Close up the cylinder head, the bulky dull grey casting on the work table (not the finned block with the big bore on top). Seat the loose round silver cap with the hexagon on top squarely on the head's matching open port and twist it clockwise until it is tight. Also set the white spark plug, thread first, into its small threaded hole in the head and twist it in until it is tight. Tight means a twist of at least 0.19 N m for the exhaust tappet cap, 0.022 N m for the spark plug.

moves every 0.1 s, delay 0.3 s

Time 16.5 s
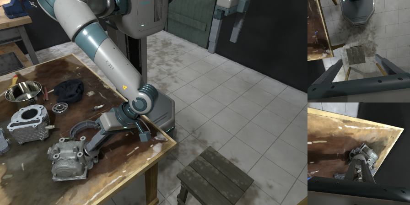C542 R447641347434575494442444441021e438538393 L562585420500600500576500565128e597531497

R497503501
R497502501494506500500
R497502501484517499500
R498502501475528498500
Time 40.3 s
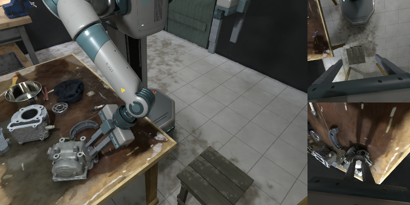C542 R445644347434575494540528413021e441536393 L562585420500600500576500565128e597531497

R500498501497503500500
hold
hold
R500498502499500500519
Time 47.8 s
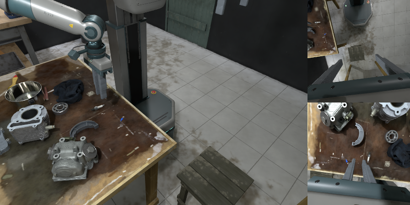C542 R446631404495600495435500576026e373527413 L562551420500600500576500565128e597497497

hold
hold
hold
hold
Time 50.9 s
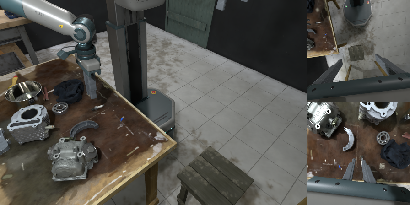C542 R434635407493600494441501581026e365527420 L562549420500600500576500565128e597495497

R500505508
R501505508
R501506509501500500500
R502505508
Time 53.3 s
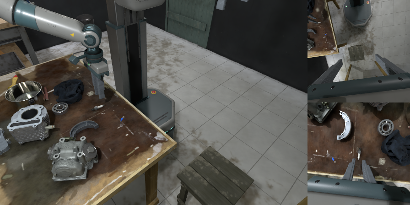C542 R439643418495600496436500577026e366539419 L562549420500600500576500565128e597494497

R501499502
R501500502500499500500
hold
hold
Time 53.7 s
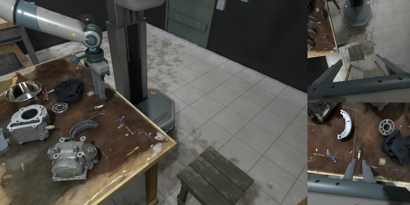C542 R440644418495600496435500576026e367539418 L562549420500600500576500565128e597494497

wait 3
R500502501
R499506501499499501500
R499513501
R499519500
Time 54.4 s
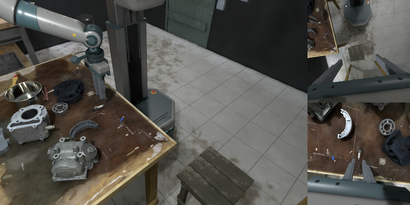C542 R440644418495600496435500576026e367539418 L562549420500600500576500565128e597494497

R498524500
R498526500
R498524500
R499519500
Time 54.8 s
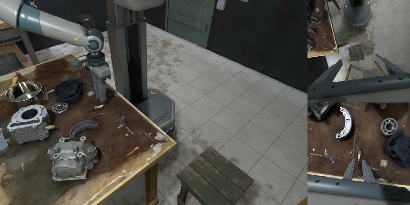C542 R440649418494600495434500575026e369541417 L562549420500600500576500565128e597494497

R499513501
R500508501
R500504501
hold
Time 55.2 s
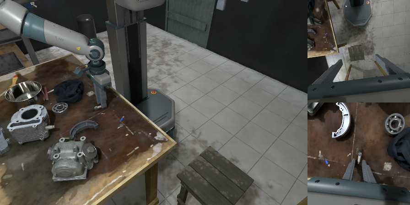C542 R439658418494600495434500575026e372545415 L562549420500600500576500565128e597494497

hold
R500499501500500500474
hold
hold
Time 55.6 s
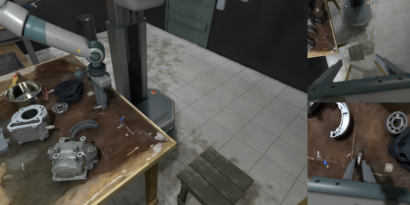C542 R439659418494600495434500575026e372545414 L562549420500600500576500565128e597494497

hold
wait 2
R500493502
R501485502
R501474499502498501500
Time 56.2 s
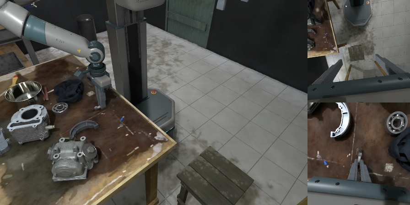C542 R439659418494600495434500575008e372545414 L562549420500600500576500565128e597494497

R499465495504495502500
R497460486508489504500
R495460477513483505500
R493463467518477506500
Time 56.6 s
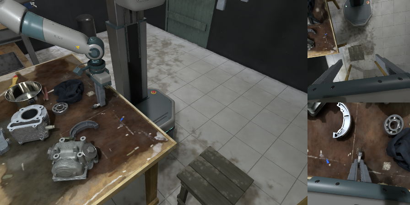C542 R439654417494600496433499574010e371543415 L562549420500600500576500565128e597494497

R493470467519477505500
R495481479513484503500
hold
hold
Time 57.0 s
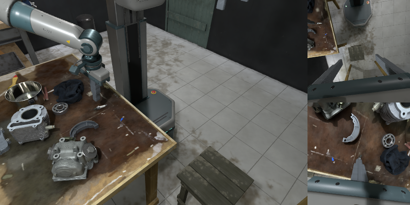C542 R437641408487599510420484557000e369539416 L562549420500600500576500565128e597494497

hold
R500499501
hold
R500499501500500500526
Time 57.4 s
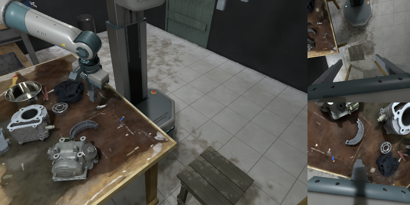C542 R436637405484597517415478547000e371539415 L562549420500600500576500565128e597494497

R501500503499502500500
R502501506497504500500
R504504510495507499500
R506506514493510499500
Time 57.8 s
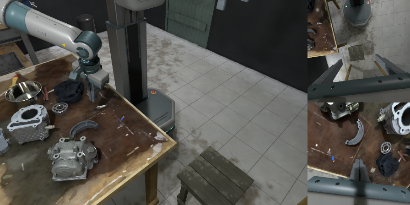C542 R436638405484597517415478548026e371539415 L562549420500600500576500565128e597494497

R507509517491514498500
R509510519490516498500
R509511521489518497500
R510510521490518497500
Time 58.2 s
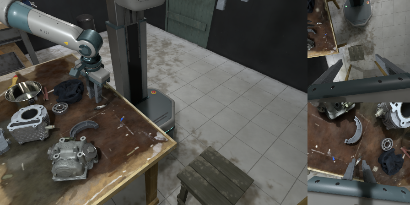C542 R438640408487599511421483558026e370539415 L562549420500600500576500565128e597494497

R510509520491516496500
R509508516492513496500
R506506513494510497500
R504503509496507498500
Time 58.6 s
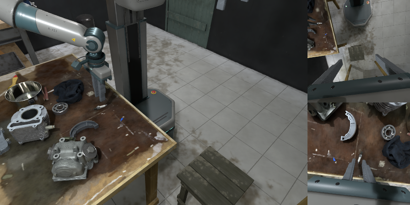C542 R441644415492600501435494575026e370540416 L562549420500600500576500565128e597494497

hold
hold
hold
hold
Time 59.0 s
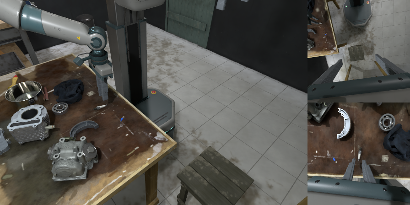C542 R443646418494600496442500582026e370542416 L562549420500600500576500565128e597494497

hold
hold
R500500500
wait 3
R500499502
R500502502
R499505502
R499511501
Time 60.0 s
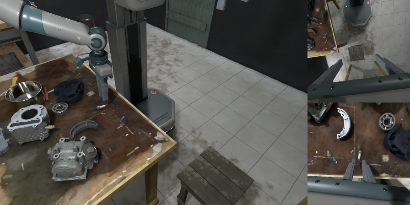C542 R443646418494600496442500582026e370542416 L562549420500600500576500565128e597494497

R499516501
R499520501
R498522501
R499520501
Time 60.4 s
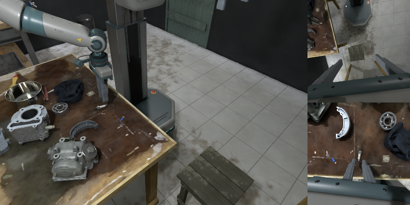C542 R443650418494600496442500582026e371543415 L562549420500600500576500565128e597494497

R499517501
R500512501500500500500
R499508501
hold
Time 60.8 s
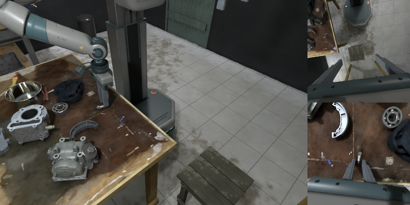C542 R442657418494600496442500582026e374546414 L562549420500600500576500565128e597494497

hold
hold
R500499501500500500474
hold
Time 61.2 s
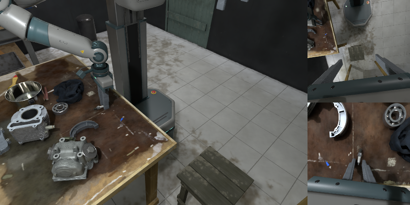C542 R442659418494600496442500582026e374547413 L562549420500600500576500565128e597494497

hold
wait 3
R501494502
R501488502
R501478501500499501500
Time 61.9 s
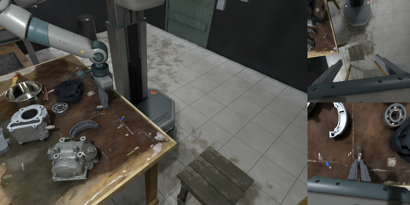C542 R442659418494600496442500582008e374547413 L562549420500600500576500565128e597494497

R500470498502497501500
R499465491505492502500
R496463484509487504500
R492465475514481505500
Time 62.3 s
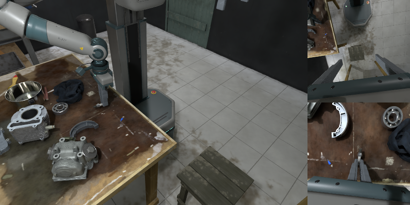C542 R442653418494600497441499581008e372545414 L562549420500600500576500565128e597494497

R490468469518476506500
R488471464521473505500
R488474462522471503500
R488479462524471501500
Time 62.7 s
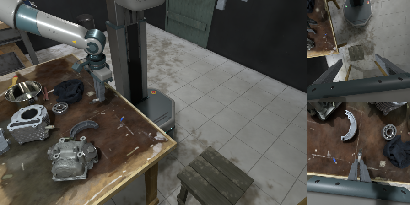C542 R440641410488599510427485566008e371540415 L562549420500600500576500565128e597494497

R488486462524472500500e530507478
R488494462525472499500e539512474
R488500461525473497500e544514473
R488505461525474496500
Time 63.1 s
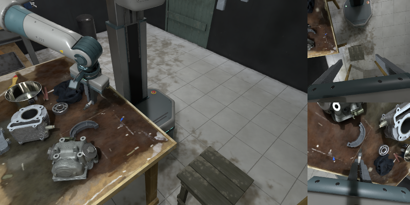C542 R436634396479592532410469531008e378542409 L562549420500600500576500565128e597494497

R488507462523477495500
R490510465519481496500
R492512468515485496500
R496513473509490498500
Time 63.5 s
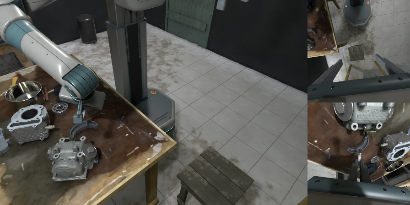C542 R432635382470580551405470492008e394547401 L562549420500600500576500565128e597494497

R498513478504494499500
R499511484
R499508490
hold
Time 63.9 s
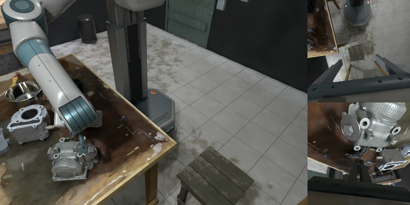C542 R430639371466573559406477475008e409554396 L562549420500600500576500565128e597494497

R500501499
hold
hold
hold
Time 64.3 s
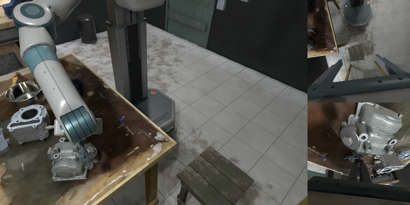C542 R430642368465574558406476474008e412556395 L562549420500600500576500565128e597494497

R499500500
R499502499
R499502498
R500502498
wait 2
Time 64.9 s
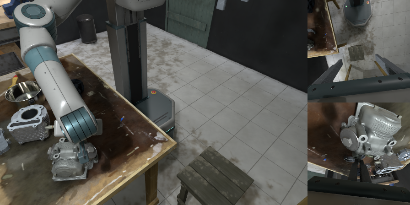C542 R430642368465574558406476474008e413556395 L562549420500600500576500565128e597494497

hold
hold
hold
hold
hold
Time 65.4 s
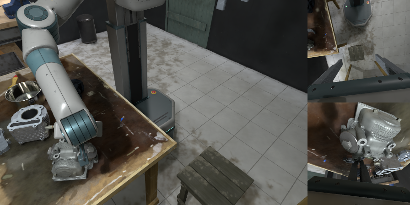C542 R430643367465574558406476474008e414557395 L562549420500600500576500565128e597494497

hold
R501498502
R501498501
hold
R501499500
hold
R501500500
hold
R500500500
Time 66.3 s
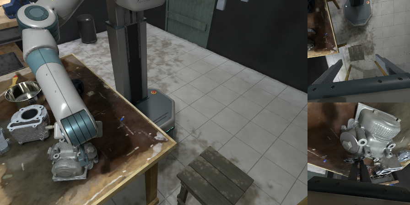C542 R430643366465574558406476474008e415557395 L562549420500600500576500565128e597494497

hold
R500499500
hold
R500498502
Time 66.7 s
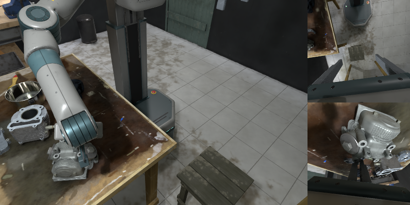C542 R430644366465574558406476474008e416557394 L562549420500600500576500565128e597494497

hold
hold
hold
hold
hold
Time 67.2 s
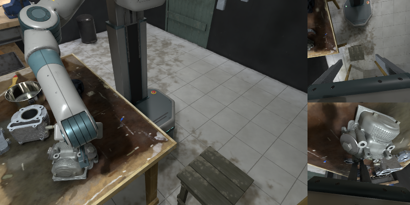C542 R430644366465574558406476474008e416557394 L562549420500600500576500565128e597494497

R500498503
R500497504
hold
hold
R500497504
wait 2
